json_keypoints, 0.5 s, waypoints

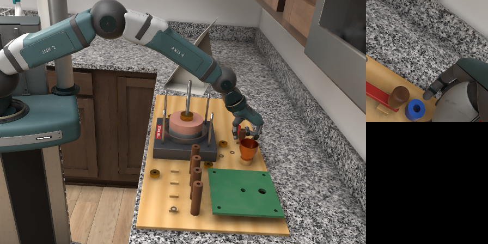R 180 716 977, -16 -1 -99, 39 92 -7, 25, tips 15 19 124, 15 74 125, 7 44 74. Base. Camera 1015 179 1556, -82 31 -49, 31 95 8
{"arm": {"points": [199.1, 717.1, 1095.4, 171.6, 695.5, 978.4, 189.1, 736.6, 975.3], "thumb": [15.4, 19.2, 124.0], "index": [15.4, 74.2, 125.1], "middle": [6.5, 43.8, 74.4]}, "base": [0.0, 0.0, 0.000]}

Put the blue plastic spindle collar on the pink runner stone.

{"arm": {"points": [206.1, 730.4, 1061.1, 178.6, 708.7, 944.1, 196.1, 749.9, 941.0], "thumb": [15.6, 18.9, 124.0], "index": [15.5, 74.3, 125.0], "middle": [6.5, 43.8, 74.5]}}
